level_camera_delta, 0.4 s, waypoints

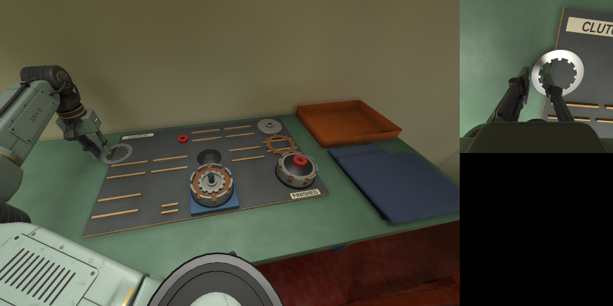R -449 427 430, 0 100 0, 96 0 28, 26. Base. Camera 1314, 0 71 70, 100 0 0

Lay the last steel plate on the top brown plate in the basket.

R500510499
